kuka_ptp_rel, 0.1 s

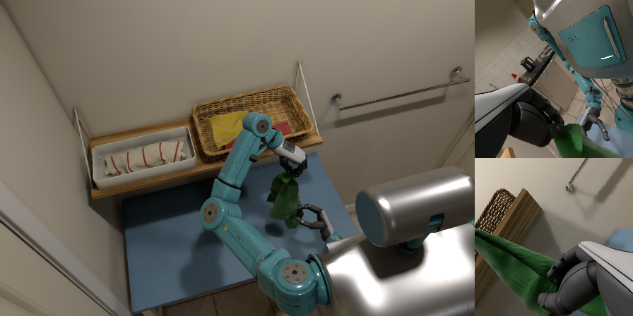R joints -3 7 -47 82 45 33 53, 381 55 210, 46 87 17, 88 -47 0, 27, tips 15 25 124, 21 68 125, 4 68 125. L joints 71 26 -44 90 107 -103 -53, 410 92 449, -4 -7 -100, 47 88 -9, 0, tips 15 -45 122, 22 -54 125, 3 -52 123. Torso joints 449. Base. Camera -190 410 1386, 60 -14 -79, -27 -96 -3

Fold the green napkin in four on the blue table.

R: PTP_REL {A1 0.29, A2 0.00, A3 0.10, A4 -0.13, A5 0.08, A6 -0.15, A7 0.13}
R: GRIP(27.9)
